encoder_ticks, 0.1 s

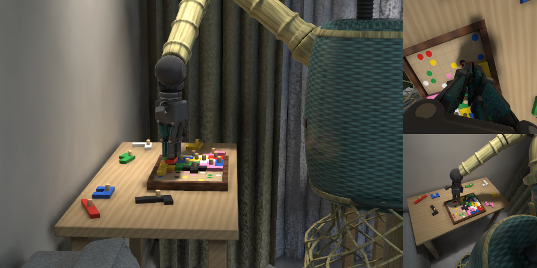R joints 133 18 46 121 -61 -50 21, 580 9 92, 0 1 -100, 82 -57 -1, 6. Torso joints 497. Camera 407 1596 502, 5 -97 -22, -100 -5 0
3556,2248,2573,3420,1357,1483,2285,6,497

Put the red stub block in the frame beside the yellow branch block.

3541,2278,2576,3423,1322,1462,2170,0,498
